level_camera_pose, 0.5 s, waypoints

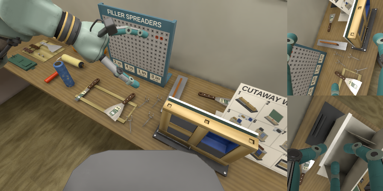R 693 399 337, 18 98 -11, -49 0 -87, 37, tips 0 -26 146, 23 13 147, -23 13 147. L -40 250 322, 71 67 22, 20 10 -97, 142, tips 0 82 147, 71 -41 147, -71 -41 147. Base. Head 0 52. Camera 691, 0 78 62, 100 0 0
R673600334518598489451500413037t500500500i500500500m500500500 L490562330571567522520510403142t500500500i500500500m500500500 B500500500 E500500

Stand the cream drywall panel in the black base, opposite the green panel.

R675606333518598489450500413028t500503499i497498499m503498499 L490562331
